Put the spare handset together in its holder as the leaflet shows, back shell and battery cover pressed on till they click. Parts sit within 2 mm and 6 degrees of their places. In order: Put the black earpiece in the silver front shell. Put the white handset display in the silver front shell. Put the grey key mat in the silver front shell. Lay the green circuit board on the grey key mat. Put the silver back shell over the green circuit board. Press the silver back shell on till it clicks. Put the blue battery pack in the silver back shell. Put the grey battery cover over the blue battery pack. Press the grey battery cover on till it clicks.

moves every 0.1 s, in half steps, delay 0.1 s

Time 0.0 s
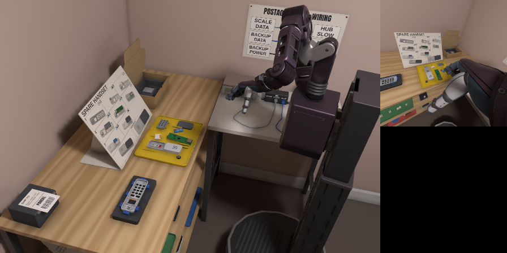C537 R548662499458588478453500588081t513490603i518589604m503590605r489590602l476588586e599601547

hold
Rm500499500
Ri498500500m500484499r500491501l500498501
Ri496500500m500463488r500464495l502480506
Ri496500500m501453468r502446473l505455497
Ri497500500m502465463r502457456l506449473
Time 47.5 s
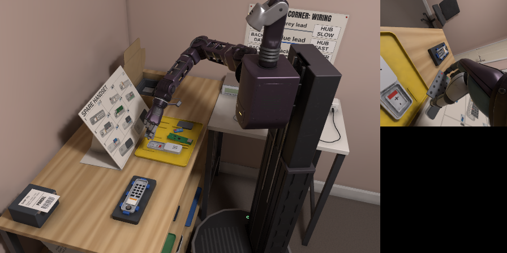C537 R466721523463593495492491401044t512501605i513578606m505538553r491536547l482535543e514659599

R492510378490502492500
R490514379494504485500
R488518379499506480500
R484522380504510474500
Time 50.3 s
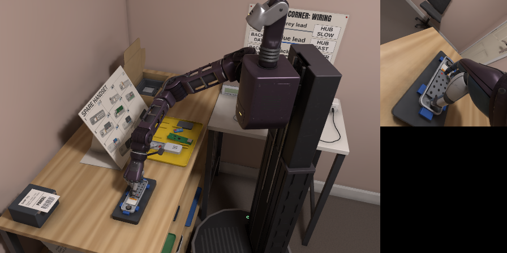C537 R459741468498600500475499403044t512501605i513578606m505538553r491536547l482535543e492677547

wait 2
R502500500t501508500i500492500
Rt500503500i500497500
Rt500499500i500501500
R501498498t500497500i500502500
hold
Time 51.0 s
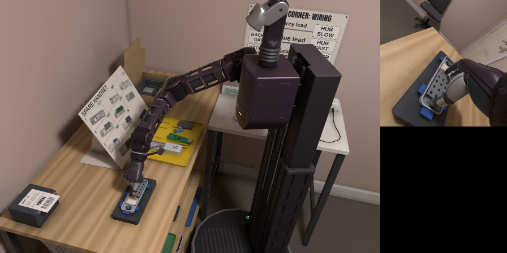C537 R459741468498600500475499403047t512499605i513580605m505538553r491536547l482535543e492677548

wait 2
Ri500502500
hold
R501496498
R501488498
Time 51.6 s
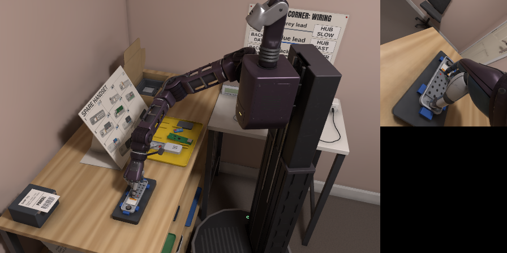C537 R459741468498600500475500403048t513498605i513580606m505538553r491536547l482535543e492677548

R501476498
R502468500i501503500
R502460500i500501500
R502456500t500499500m500499504r500498502l500498502
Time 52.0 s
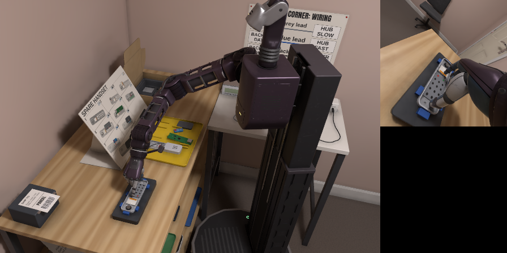C537 R459735468498600500475500403049t513498605i513583606m505538553r491536547l482535543e491675549

R501464498m500500505r500498505l500499504
R501476498m500500505r500499504l500499504
Rm500500505
Rm500499504r500500502
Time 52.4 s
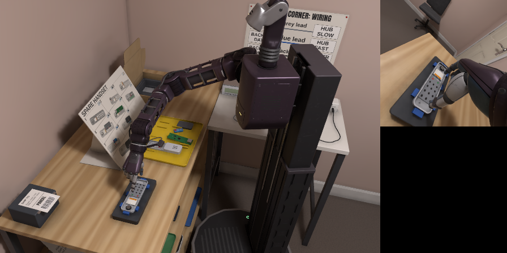C537 R459730468498600500475500403050t512497605i513582606m505537558r491534551l482533547e490672550

Rl500500501
Rm500500502r500500502
Rr500500502l501500501
Rl501500501
Rr500500502l500500501
Rl500500501
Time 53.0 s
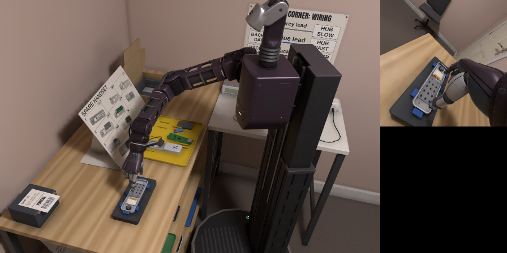C537 R459730468498600500475500403050t512497605i513582606m505537563r492534555l482533549e490672550

Rl500500501
hold
R502498500
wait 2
Rt500499500i500501500
Rt500498500i502503500m499501510
Rt500496499i505505499m499509527
Rt500494499i506505499m499533539
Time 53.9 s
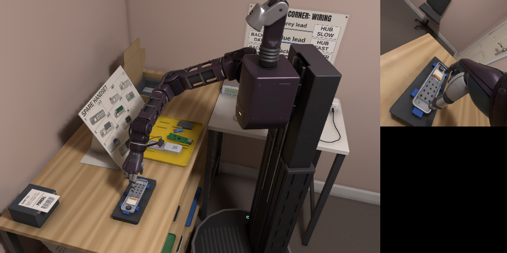C537 R459730468498600500475500403054t512495604i515586605m504537575r492534556l482533550e490672550

Ri505504499m501550531
Rm501539515
Rt500499500m501524502
hold
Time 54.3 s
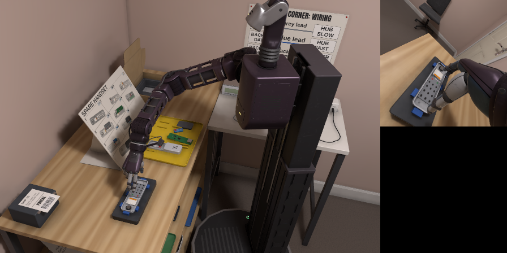C537 R459730468498600500475500403081t512490603i520589604m505585606r492534556l482533550e490672550

hold
R505490503499498504500t500511501i500488501m500489500
R508480508496496509500
R515476519490490517500t500514500i500488500m500489499
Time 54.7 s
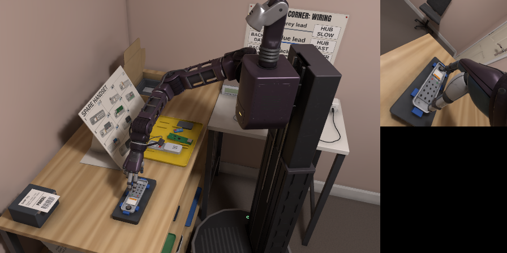C537 R460728468495600499477498403069t512498605i520579606m505580606r492534556l482533550e490672552

R521480528485484522500t500512500i500489500m500489500
R526486537486480526500t500513500i500488500m500488500e520498569
R527488543487476528500t500514500i500488500m500488500
R533490547490474527500t500502500i500499500m500497500
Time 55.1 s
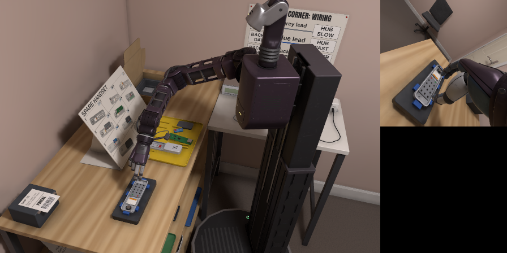C537 R463725475479597488490486401040t512513605i520566605m505566605r492534556l482533550e493672565

R536492553496472526500t501506499i500498499m500498499r500500499
R538494559502468522500t500503500i500495500m500495500r501500500
R539496562507466519500i500495500m500495500r500500501
R540496566510466514500t500502500i500496500m500496500r500500501
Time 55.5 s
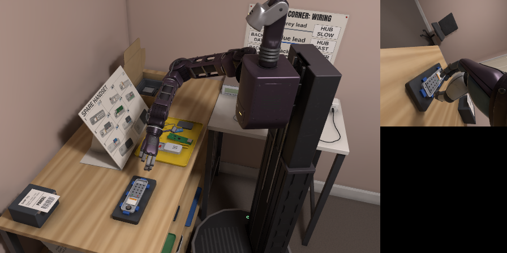C537 R470723486467593482513486402031t513518604i520561605m505561605r492534555l482533550e498668577

R542498568515466511500t500504500r500500499
R542498570517464508500t500499500i501500500m500500501r500500499
R544500569520464507500t500503500i500498500m500498500
R544500567520466505500t500499500i500500501m500499500
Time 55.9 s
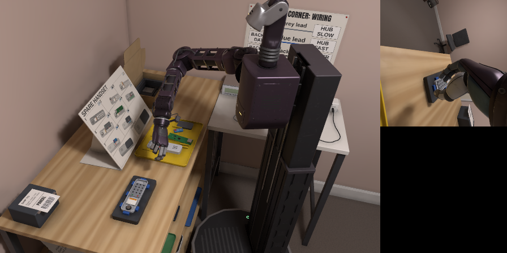C537 R478723500464592484536497407028t513519604i520560605m505560606r492534555l482533550e501659587

R544502567522466505500
R542504570522466505500e520466532
R542504570523464502500i500500499e522472530
R542506570523466502500e524476529
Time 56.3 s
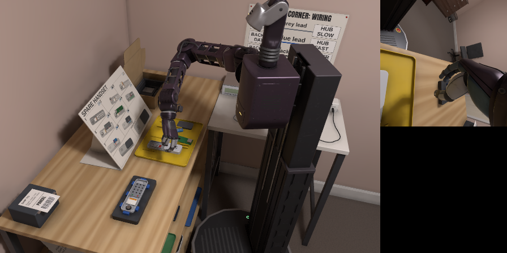C537 R486724513464592488556511418028t513519604i520560606m505559605r492534555l482533550e506653593

R544506569525466500500
R547508571525466500500
R546510569524466496500
R544512569523466494500
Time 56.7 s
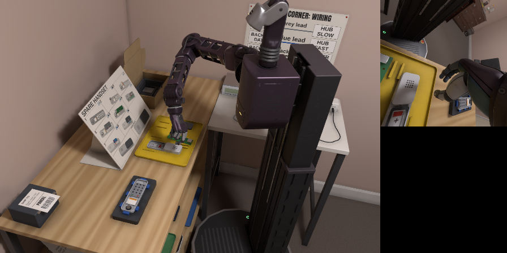C537 R495725527465594494572523435028t513519604i520560605m505559605r492534555l482533550e511650599

R544514569522466490500
R543518565521466486500
R542522561518468481500
R537524557515472478500
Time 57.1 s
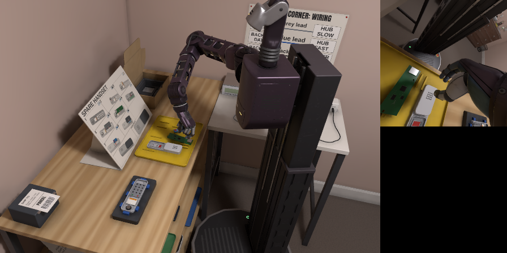C537 R504729542475597500588522458028t513519604i520560605m505559605r492534555l482533550e515650602

R533526549512476474500
R526526537511480477500
R519526524508486482500
R510524514506492490500
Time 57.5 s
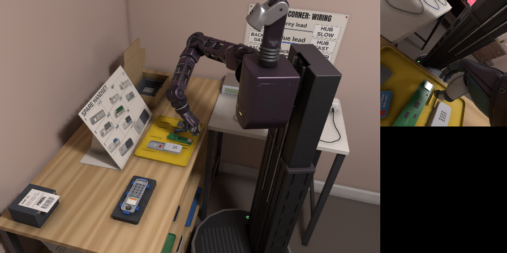C537 R509734548488599503594512470028t513519604i520560605m505559605r492534555l482533550e514652601

R506522507503496495500
R502514501e492500494
hold
hold
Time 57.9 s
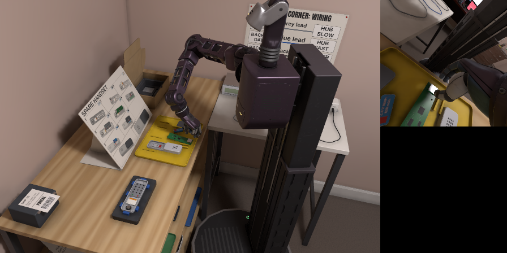C537 R510737550490599504595511472028t513519604i520560605m505559605r492534555l482533550e513652600

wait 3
R500498498
R498500499
hold
R500500498
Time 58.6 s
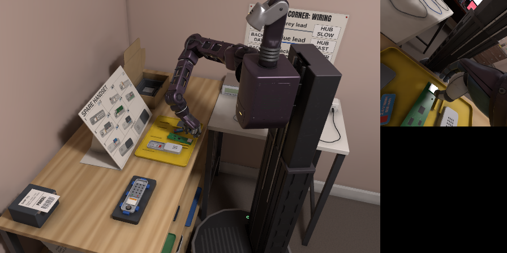C537 R509737549490599504595511471028t513519604i520560605m505559605r492534555l482533550e513652599

hold
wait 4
R486478502499512502500
R470456503498524507500
R457440509497532511500
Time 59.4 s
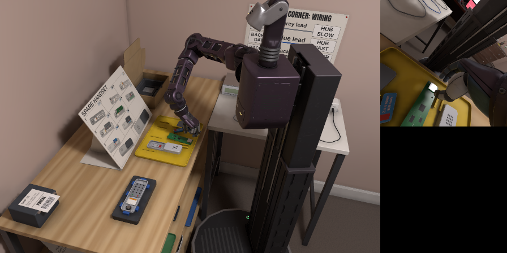C537 R506732550488599504592513462028t513519604i520560605m505559605r492534555l482533550e515650601

R453438510497536511500
R451440510497538511500
R451444510497538511500
R449446511495538512500
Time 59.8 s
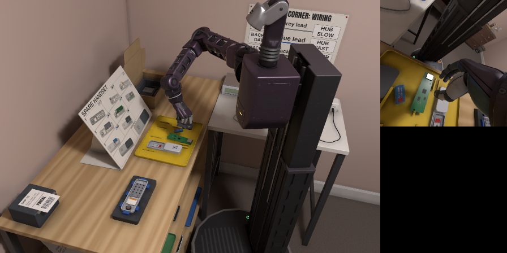C537 R497722552482598505580518443028t513519604i520560605m505559605r492534555l482533550e522645606

R449448511495536512500
R449450511495536512500
R449452511493536512500
R450454513493538512500
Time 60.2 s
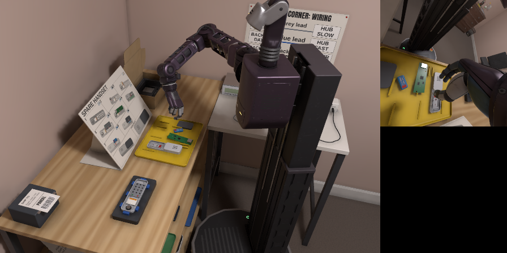C537 R487712555476597506562520424028t513519604i520560605m505559605r492534555l482533550e527643609

R450456513491538513500
R448458513491536513500
R448460513491536513500
R448460513491536513500
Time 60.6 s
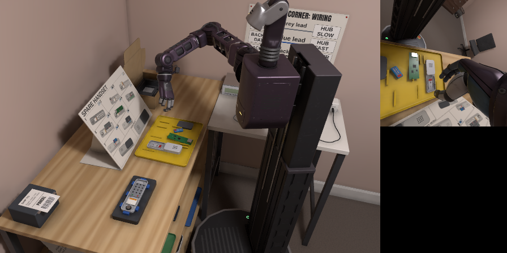C537 R476704558469595507540519410028t513519604i520560605m505559605r492534555l482533550e530641611

R450462513491536513500
R455468511491532513500
R463476507492526510500
R478484503496514507500
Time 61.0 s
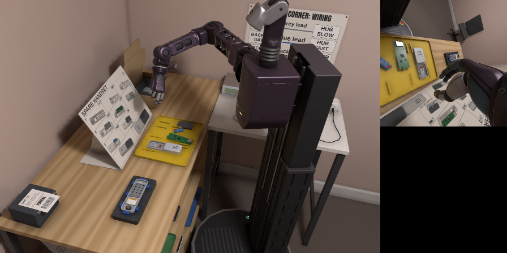C537 R467697561464593508517515403028t513519604i520560605m505559605r492534555l482533550e532641611

hold
hold
R501500498500500500500
hold
B500502498
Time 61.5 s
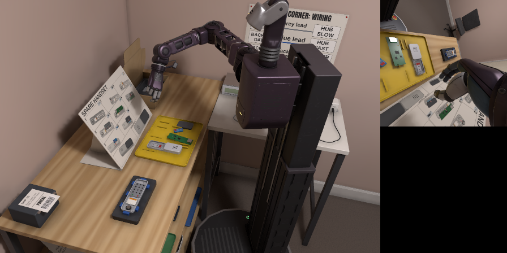C537 R466696561463592508516515402028t513519604i520560605m505559605r492534555l482533550e532641612

B499508493
B499517486
B498526478
B498535470
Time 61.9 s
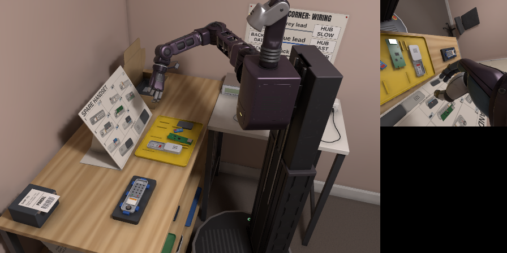C537 R469697559463593510512515402028t513519604i520560605m505559605r492534555l482533550e538640607

R503498495 B498542464
B498549458
B498555452
B498561447
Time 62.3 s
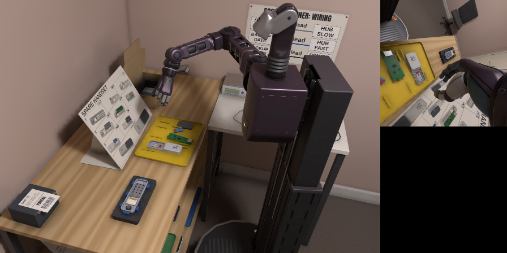C537 R480697552465593514500515401028t513519604i520560605m505559605r492534555l482533550e554641591

B498565444
B498568442
B498570440
B498572438
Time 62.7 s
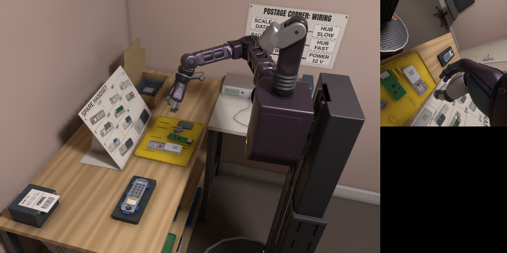C537 R493696540468592520483515403028t513519604i520560605m505559605r492534555l482533550e572641566

B498570439
B498568441
B498566444
B498562447
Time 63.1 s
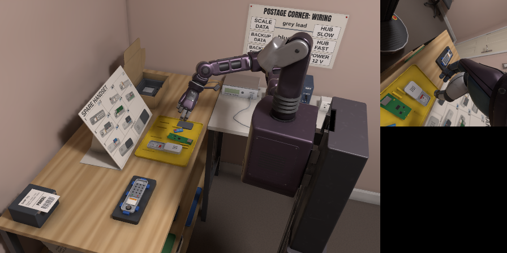C537 R505696525472592526466515407028t513519604i520560605m505559605r492534555l482533550e587641537

B498557451
B497552455
B497545461
B498537467
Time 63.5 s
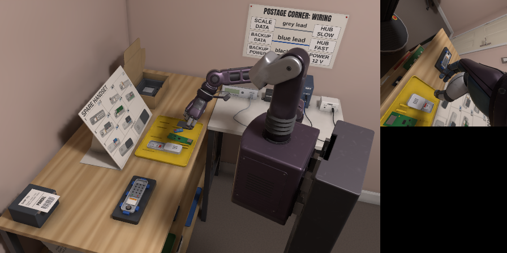C537 R511696513476592529454515413028t513519604i520560605m505559605r492534555l482533550e595641513

B499529475
B499520483
B499511491
hold
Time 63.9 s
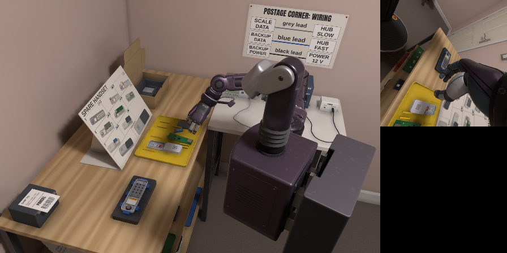C537 R513696507477592531449515416028t513519604i520560605m505559605r492534555l482533550e597641503

hold
hold
hold
hold
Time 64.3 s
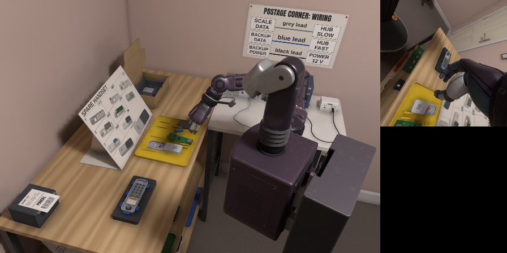C537 R513697508477593530449515415028t513519604i520560605m505559605r492534555l482533550e597641503

hold
hold
hold
R499500511499512504500
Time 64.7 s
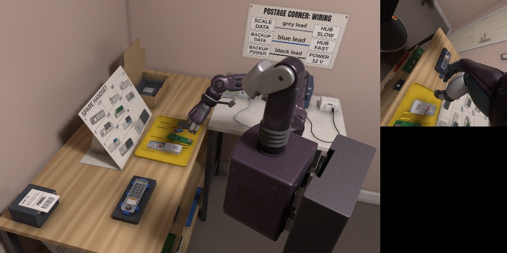C537 R513696508477592530449515415028t513519604i520560605m505559605r492534555l482533550e597641503

R496500524498522507500
R496506534494532510500
R495512538495534512500
R496518540495536512500
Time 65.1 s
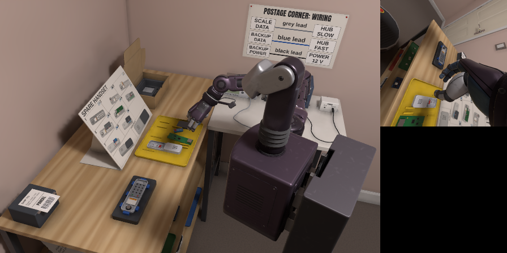C537 R513698515477592532431508428028t513519604i520560605m505559605r492534555l482533550e599641503

R496522540495538512500
R496528540493538512500
R495532538493536512500
R496532540493536512500
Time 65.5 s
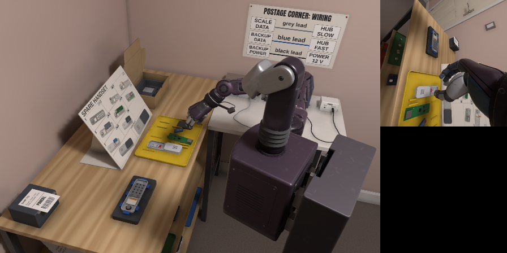C537 R512704523478592533415499447028t513519604i520560605m505559605r492534555l482533550e599643502

R493532539495536512500
R495534538495536512500
R495534538495536512500
R496534540493538512500
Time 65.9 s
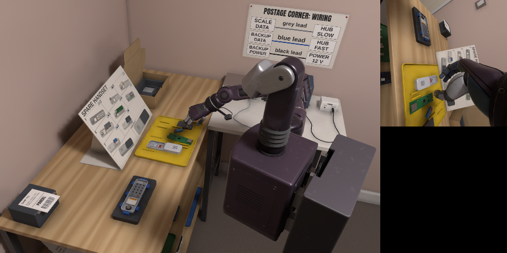C537 R511710530479592534406491466028t513519604i520560605m505559605r492534555l482533550e598645503

R495534538493536512500
R495534538490536511500
R495536538488536509500
R495538538485536508500
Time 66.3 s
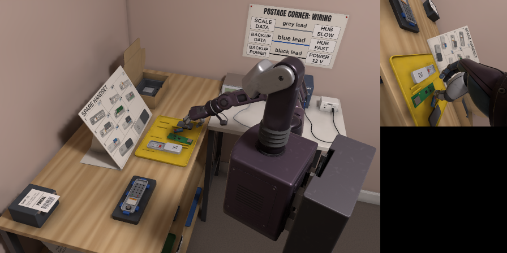C537 R510717538480593532402482491028t513519604i520560605m505559605r492534555l482533550e594647504

R495542538483534504500
R495542536478530502500
R496546532473528499500
R497548528470524497500
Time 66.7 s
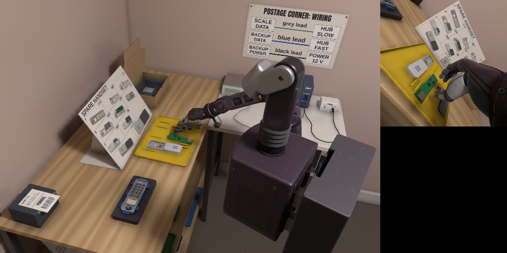C537 R510725545485596521403481514028t513519604i520560605m505559605r492534555l482533550e588652505

R496548524470520495500
R496542517474514494500
R497534511482510494500
R497528505489506497500
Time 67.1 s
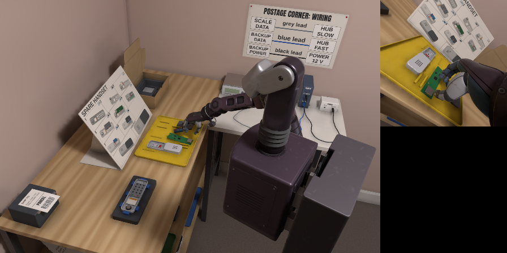C537 R509735549490599504405489528028t513519604i520560605m505559605r492534555l482533550e580660505

R498524500
hold
R500504498
R500498500500502500500
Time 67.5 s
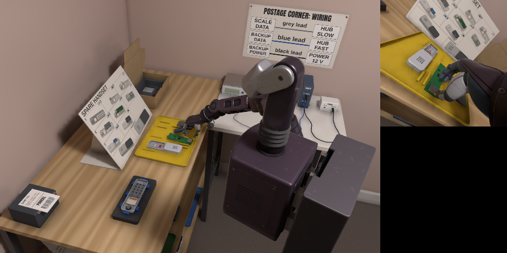C537 R509738549490599503405490529028t513519604i520560605m505559605r492534555l482533550e578662504

R500498498
hold
hold
hold
hold
